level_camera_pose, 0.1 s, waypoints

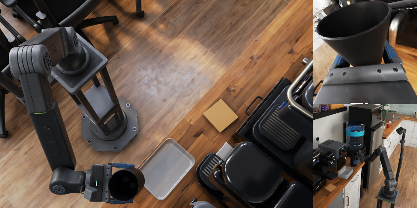R -76 822 60, 99 12 -1, -3 16 -99, 79. Camera 966, 0 94 34, 100 0 0
R481706265599512499497516401079

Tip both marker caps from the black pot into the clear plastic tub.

R497700280598507482481551416069
